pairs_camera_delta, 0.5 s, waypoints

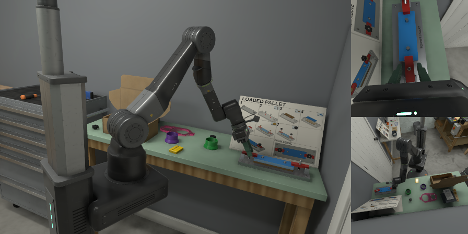R 354 165 1109, 40 91 9, -37 26 -89, 40. Base. Camera 1382, 7 -95 -30

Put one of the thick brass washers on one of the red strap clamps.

position x=-15 y=-39 z=-12 rotation rx=+0.1 ry=+0.8 rz=+0.3 | base forward=+0 left=+0 turn_left=+0.0
